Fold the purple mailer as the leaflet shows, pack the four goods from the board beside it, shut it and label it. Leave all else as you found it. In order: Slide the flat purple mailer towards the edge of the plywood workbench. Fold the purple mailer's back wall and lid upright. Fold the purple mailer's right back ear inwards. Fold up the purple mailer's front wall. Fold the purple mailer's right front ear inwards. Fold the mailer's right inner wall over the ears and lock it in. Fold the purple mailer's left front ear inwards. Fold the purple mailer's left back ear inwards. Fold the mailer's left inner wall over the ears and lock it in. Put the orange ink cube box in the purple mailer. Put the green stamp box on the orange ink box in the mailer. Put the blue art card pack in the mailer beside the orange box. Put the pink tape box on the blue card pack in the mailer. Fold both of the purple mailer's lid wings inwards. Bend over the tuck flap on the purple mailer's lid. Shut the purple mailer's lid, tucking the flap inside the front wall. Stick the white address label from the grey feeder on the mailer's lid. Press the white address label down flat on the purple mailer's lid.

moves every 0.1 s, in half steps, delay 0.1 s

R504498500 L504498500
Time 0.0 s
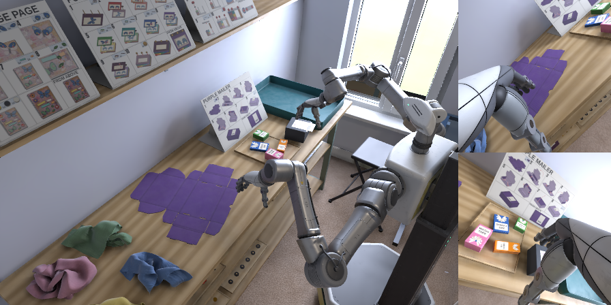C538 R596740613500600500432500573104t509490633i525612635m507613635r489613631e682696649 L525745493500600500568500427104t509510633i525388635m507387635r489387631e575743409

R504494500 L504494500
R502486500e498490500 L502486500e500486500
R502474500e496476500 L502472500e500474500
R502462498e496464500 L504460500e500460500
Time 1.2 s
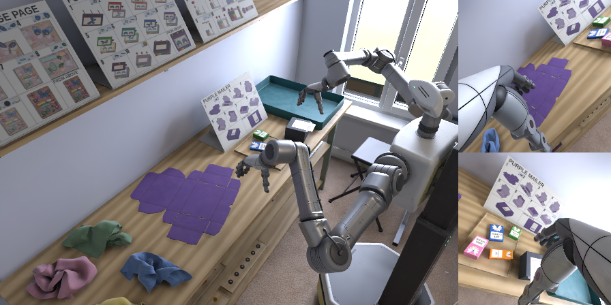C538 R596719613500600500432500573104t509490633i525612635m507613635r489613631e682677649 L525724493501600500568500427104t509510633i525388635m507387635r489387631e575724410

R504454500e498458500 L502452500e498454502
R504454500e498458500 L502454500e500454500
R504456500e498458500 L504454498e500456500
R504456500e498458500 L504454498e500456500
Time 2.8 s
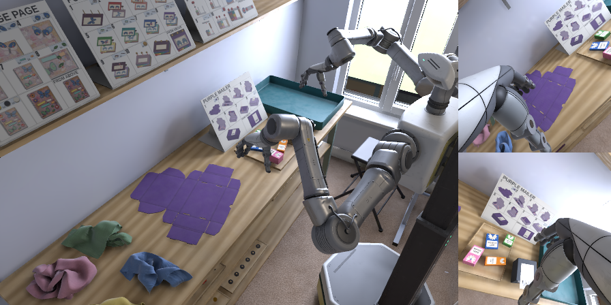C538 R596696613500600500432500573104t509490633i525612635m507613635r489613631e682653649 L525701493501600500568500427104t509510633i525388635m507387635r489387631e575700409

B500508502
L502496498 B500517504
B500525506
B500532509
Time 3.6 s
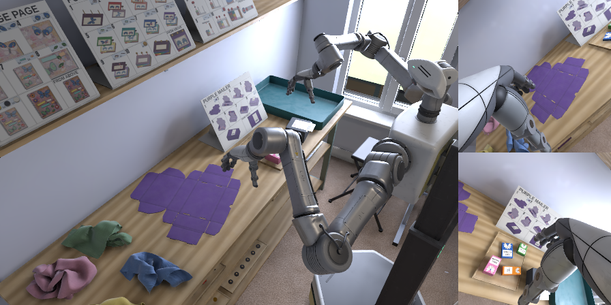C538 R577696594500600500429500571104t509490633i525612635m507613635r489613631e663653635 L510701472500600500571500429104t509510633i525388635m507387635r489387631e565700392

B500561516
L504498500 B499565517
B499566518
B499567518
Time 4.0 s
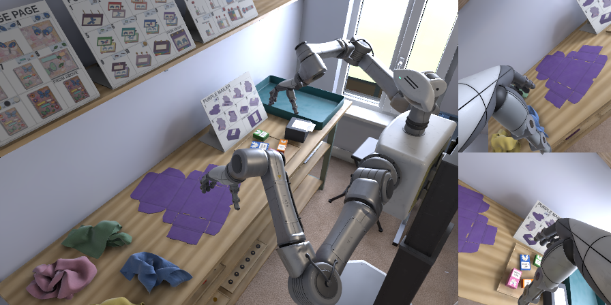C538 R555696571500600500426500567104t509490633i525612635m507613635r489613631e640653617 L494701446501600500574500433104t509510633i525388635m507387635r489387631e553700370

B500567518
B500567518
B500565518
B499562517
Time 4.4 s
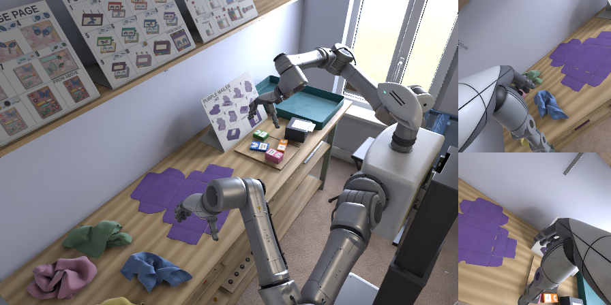C538 R529696542500600500422500563104t509490633i525612635m507613635r489613631e609653590 L476701413501600500578500437104t509510633i525388635m507387635r489387631e538700338

B500557515
B500553514
B500547513
B500541511
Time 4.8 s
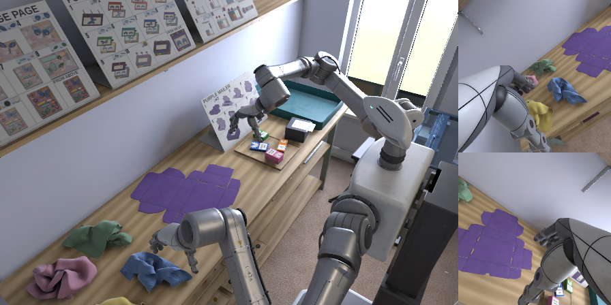C538 R512696520500600500420500560104t509490633i525612635m507613635r489613631e590653572 L464701389501600501580500440104t509510633i525388635m507387635r489387631e529700316

B500534509
B500526507
B500518505
B500510503
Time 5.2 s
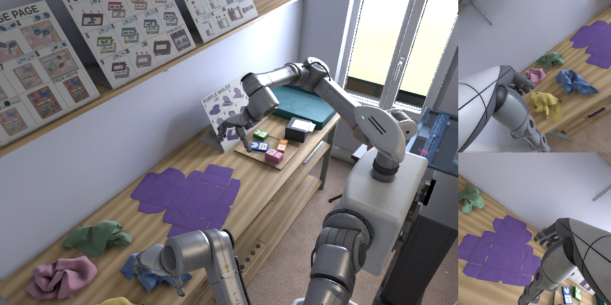C538 R504696509501600500419500558104t509490633i525612635m507613635r489613631e582653563 L459701377501600501581500442104t509510633i525388635m507387635r489387631e525700307

hold
hold
hold
hold
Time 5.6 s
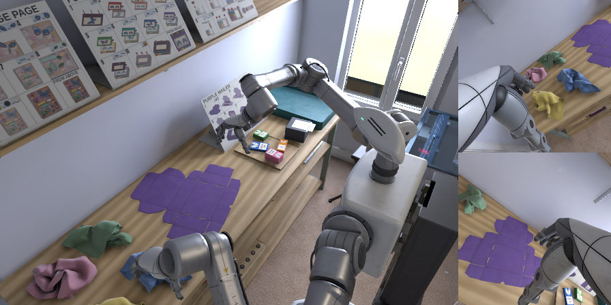C538 R504696508500600500418500558104t509490633i525612635m507613635r489613631e579653561 L459701376500600500582500442104t509510633i525388635m507387635r489387631e525700304

hold
hold
hold
hold
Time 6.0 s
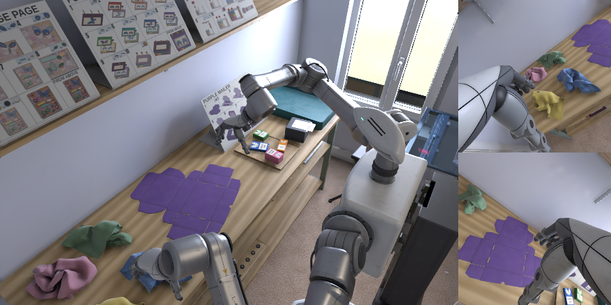C538 R503696507500600500418500558104t509490633i525612635m507613635r489613631e579653561 L458701375501600500582500442104t509510633i525388635m507387635r489387631e525700304

hold
Li499500500m500507500r500502500
Li496500500m499528494r499521500
Li493500500m499553474r499555485
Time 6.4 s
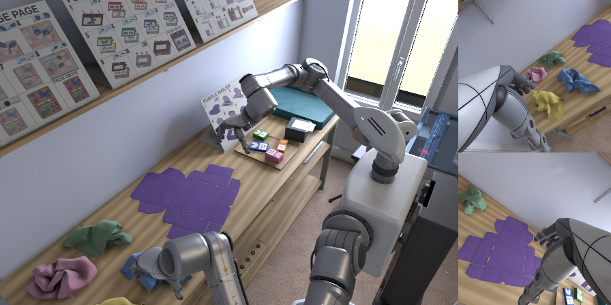C538 R503696508500600500418500558104t509490633i525612635m507613635r489613631e579653561 L458701376501600500582500442100t509510633i523387635m506399634r488394632e525700304

Li493500500m500554451r500562458
Lm501532459r501542445
Lm501510478r502514459
Lm501502492
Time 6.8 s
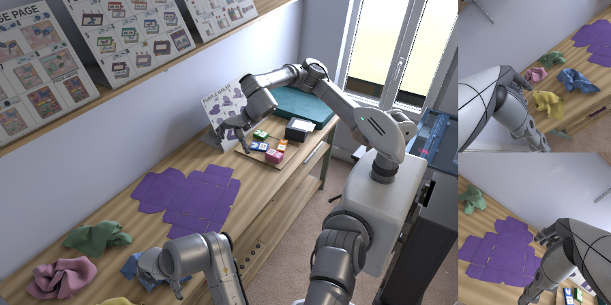C538 R503696508500600500418500558104t509490633i525612635m507613635r489613631e579653561 L458701376501600500582500442074t509510633i517388634m506452588r488457582e525700304

Lm500500494r501500494
hold
Lm500500498
Rt501506502i500505498m500501500
Rt505531505i501513495m500513498r499505499
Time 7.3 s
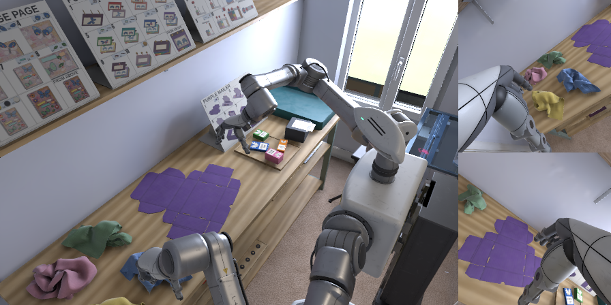C538 R503696508500600500418500558104t509490633i525612635m507613635r489613631e579653561 L458701376501600500582500442074t509510633i516388634m507453581r490457571e525700304

Rt511569499i502527485m499530493r497519493
Rt518594476i503532477m498540483r495526488
Rt517582463i503527477m498533482r494533479
Rm499518487r496520485
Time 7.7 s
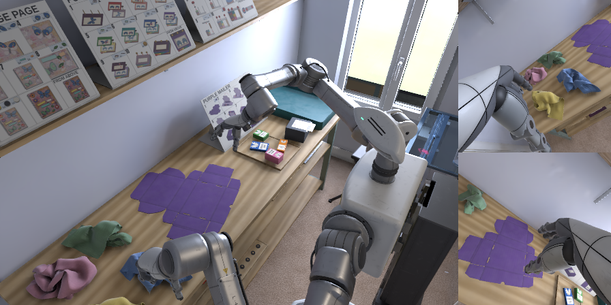C538 R503696508500600500418500558058t523573626i527644616m505650624r485636622e579653561 L458701376501600500582500442073t509510633i516388634m507453580r490457571e525700304

Ri501507493m500510491r498509492
Rt501503497i498496505m500502498
Rt498491501i491469525m499471518r500486510
Rt496474498i489434533m499413516r503438519
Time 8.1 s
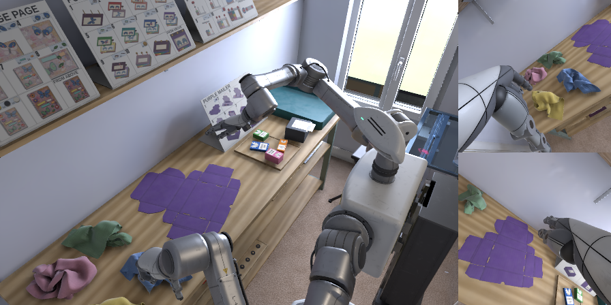C538 R503696508500600500418500558039t530604602i528654607m505664613r482651610e579653561 L458701376501600500582500442073t509510633i516388634m507453580r490457571e525700304

Rt494454488i494413520m501396479r506401489
Rt494456485i499432505m503425447r507416453
Rt497472484i501464497m502471455r501459450
Rt499491493r501492474
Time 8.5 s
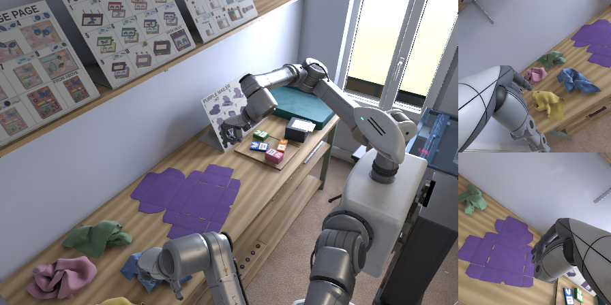C538 R503696508500600500418500558000t523556592i518561637m506549591r488545590e579653561 L458701376501600500582500442073t509510633i516388634m507453580r490457571e525700304

Rt499495498i500495499m501499495r501499493
Rt500497499i500497499r501500494
Ri500495499m500500499
Rt500499499
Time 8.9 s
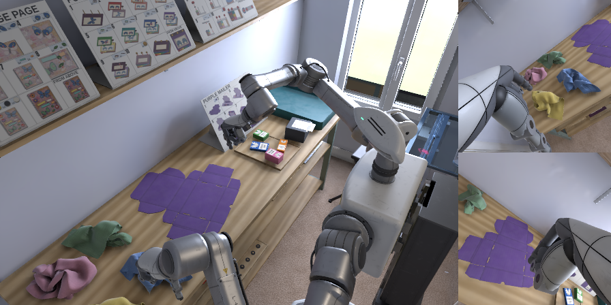C538 R503696508500600500418500558000t523549588i518554635m507547581r489543575e579653561 L458701376501600500582500442073t509510633i516388634m507453580r490457571e525700304

hold
hold
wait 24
R504500498498500500500
R506508492492500499500
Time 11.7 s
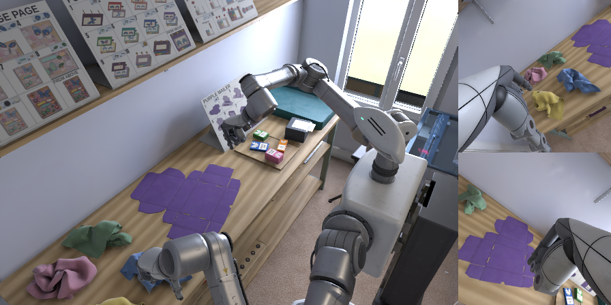C538 R503696507500600500418500558000t523548587i519551634m507547580r490543572e579653561 L458701376501600500582500442073t509510633i516388634m507453580r490457571e525700304

R511518483482498499500e503516508
R518526471472498496500e509520515
R527530460460498495500e515528521
R532530446448500495500e518538525
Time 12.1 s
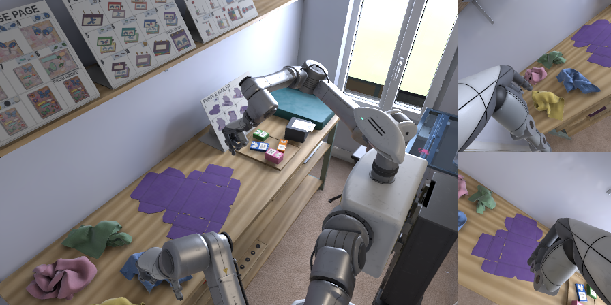C538 R506701501503598482418513556000t523548587i519551634m507547580r490543572e581657564 L458701376501600500582500442073t509510633i516388634m507453580r490457571e525700304

R536528434438502492500e524542530
R543516421429506489500e524550530
R546498411419510487500e528550530
R546478407409514484500e532554530
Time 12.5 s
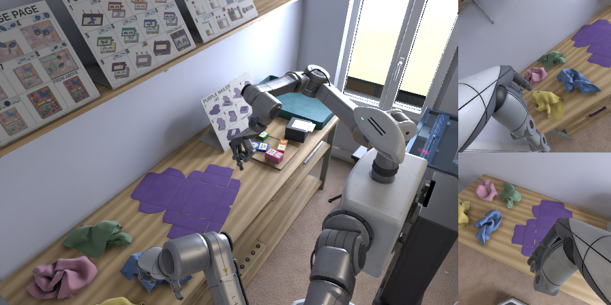C538 R513704486507583445421538548000t523548587i519551634m507547580r490543572e585663568 L458701376501600500582500442073t509510633i516388634m507453580r490457571e525700304

R544456411401520480500e536556530
R537432420395526473500e536562530
R526412442390534465500e538560527
R510400471384542459500e544568527
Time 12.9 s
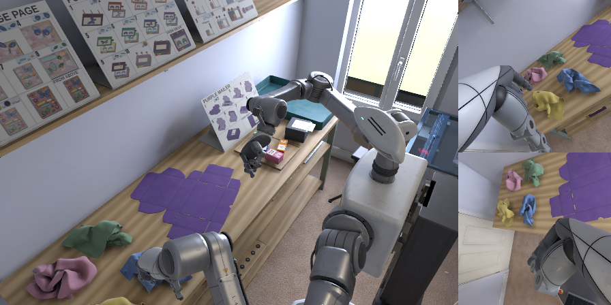C538 R520692467503529404436574521000t523548587i519551634m507547580r490543572e591672573 L458701376501600500582500442073t509510633i516388634m507453580r490457571e525700304

R490396507381550450500e550570527
R469406546379554442500e550570525
R448432585380560434500e553572519
R434466622380566428500e557568518
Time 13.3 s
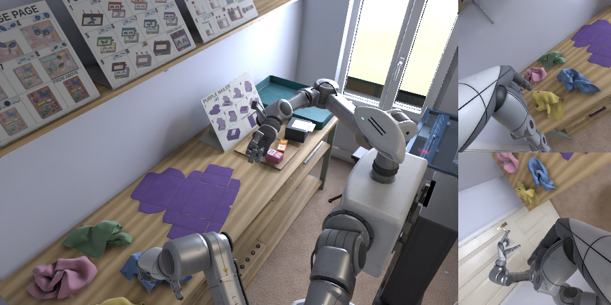C538 R513668473458452423470587462000t523548587i519551634m507547580r490543572e604685579 L458701376501600500582500442073t509510633i516388634m507453580r490457571e525700304

R430502650383570424500
R431538674387576423500
R442558685391578425500e546550507
R456582694390582427500e538544504
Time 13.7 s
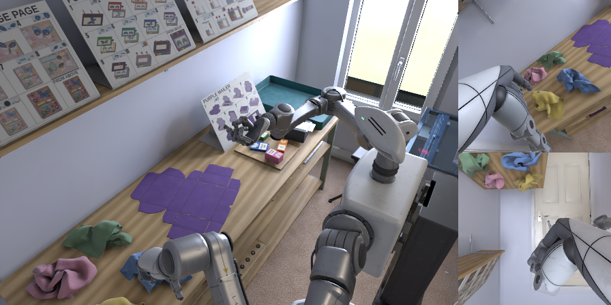C538 R496673510409458500476551417000t523548587i519551634m507547580r490543572e614695582 L458701376501600500582500442073t509510633i516388634m507453580r490457571e525700304

R473604699386584427500e530538502
R496618694384588430500e522536499
R519626676384588434500e518532499
R541626647390586439500e510530497
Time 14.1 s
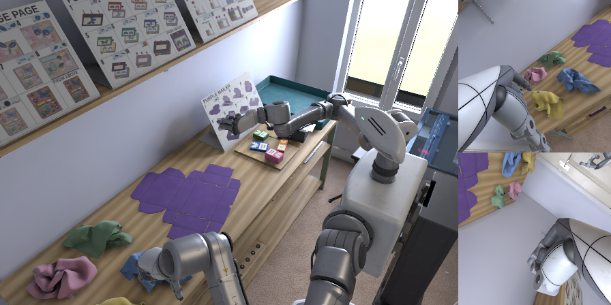C538 R494699550424529559439502421000t523548587i519551634m507547580r490543572e620702582 L458701376501600500582500442073t509510633i516388634m507453580r490457571e525700304

R559624614397582443500e510528497
R573614581407576448500e510524497
R581600553417572451500e508522497
R584584533427566451500e504520496
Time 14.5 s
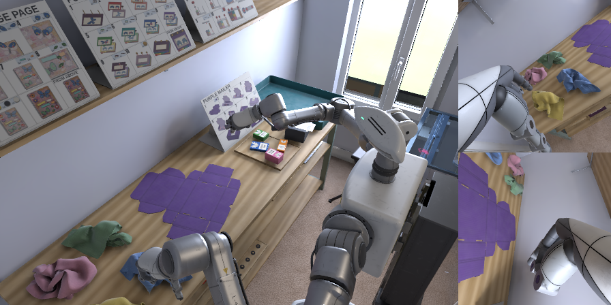C538 R507723567471582549408491461000t523548587i519551634m507547580r490543572e623706582 L458701376501600500582500442073t509510633i516388634m507453580r490457571e525700304

R581570515437558454500e504518496
R576554503445548458500e502516496
R566540496454542463500e502510498
R557528492464534468500e500510498
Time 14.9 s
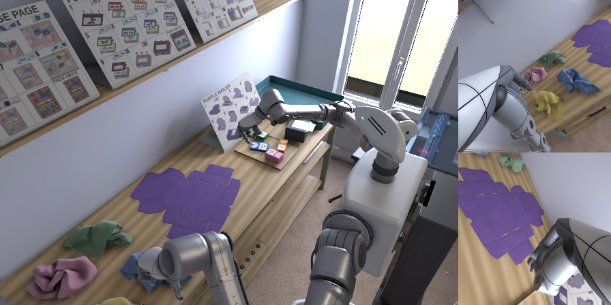C538 R524737569511599512401511498000t523548587i519551634m507547580r490543572e625710581 L458701376501600500582500442073t509510633i516388634m507453580r490457571e525700304

R547520491472526472500e498508498
R537512492479518479500e498508498
R524506496487512487500
R514502497494506494500
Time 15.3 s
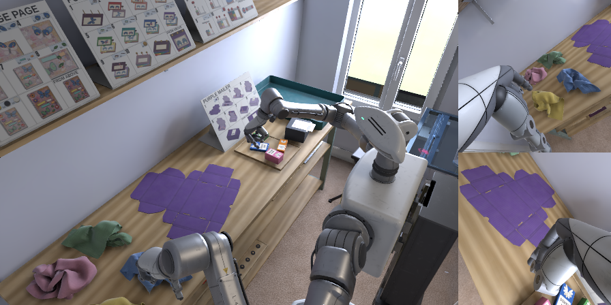C538 R533741566529595491405530511000t523548587i519551634m507547580r490543572e627712581 L458701376501600500582500442073t509510633i516388634m507453580r490457571e525700304

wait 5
R504498500
hold
hold
hold
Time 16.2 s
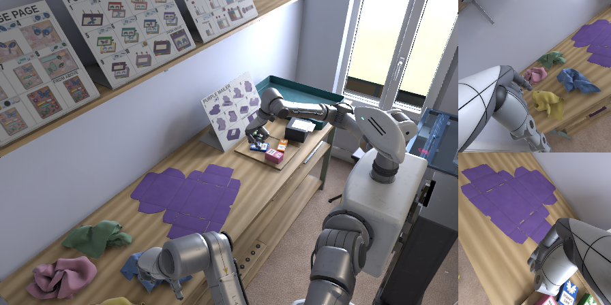C538 R534741566530595490406531512000t523548587i519551634m507547580r490543572e627712581 L458701376501600500582500442073t509510633i516388634m507453580r490457571e525700304

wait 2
L500502500
L496508502502496498500e494510504
L488518503506492494500e489518509
L478530507510490493500e483532515
L469542514513488489500e477546523
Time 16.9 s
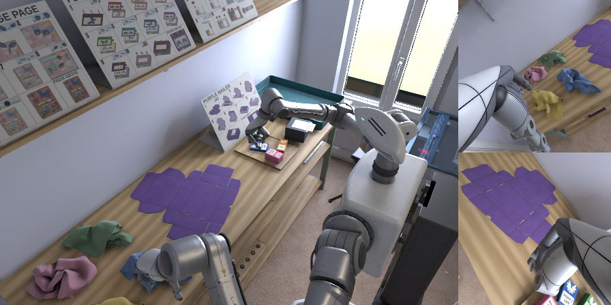C538 R534741566530595490406531512000t523548587i519551634m507547580r490543572e627712581 L456704376503600503584499445073t509510633i516388634m507453580r490457571e523703306

L464556524513486487500e468558532
L460562537513486485500e459556541
L456576555513486483500e455566551
L455582577513486481500e446570567
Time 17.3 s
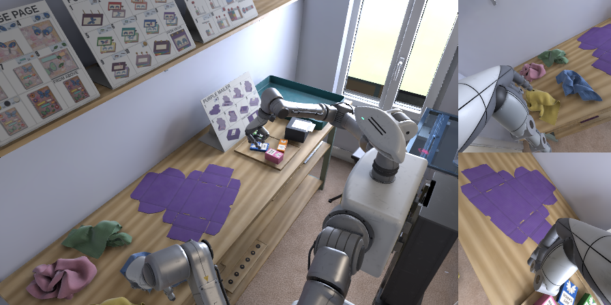C538 R534741566530595490406531512000t523548587i519551634m507547580r490543572e627712581 L450714381512599512588495452073t509510633i516388634m507453580r490457571e518712311

L458584599511488481500e437568582
L462582622507492482500e432562594
L471578644505496484500e429556608
L480568663501498486500e426544620
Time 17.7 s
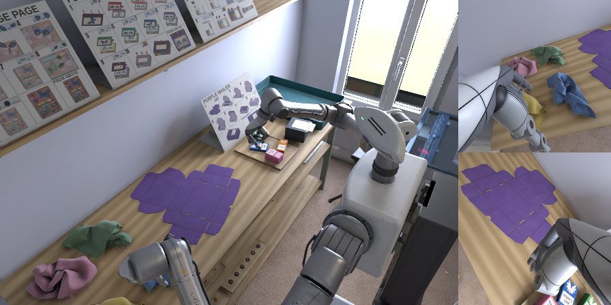C538 R534741566530595490406531512000t523548587i519551634m507547580r490543572e627712581 L441731401525595520590485458073t509510633i516388634m507453580r490457571e505725326

L491558676497500490500
L502544681492502494500
L512532681490504499500e437504636
R504498500 L521520674490506505500e446490631
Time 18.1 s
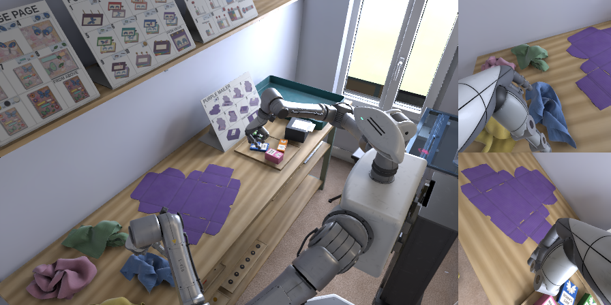C538 R534741566530595490406531512000t523548587i519551634m507547580r490543572e627712581 L438745440535592516587474458073t509510633i516388634m507453580r490457571e487731359

L526510660487506509500e454480625
L531502642487506513500e463476616
L530496624489506515500e471472604
L530492602491506515500e478472587
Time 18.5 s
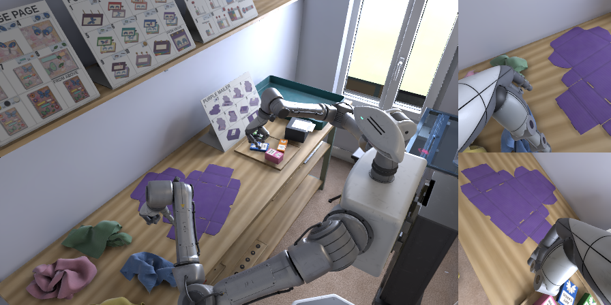C538 R534741566530595490406531512000t523548587i519551634m507547580r490543572e627712581 L442747468532595507587474457073t509510633i516388634m507453580r490457571e481728377

L525490580493504514500e485474573
L520492557495502512500e490480556
L512494535497502508500e496488538
L507496516e497492520
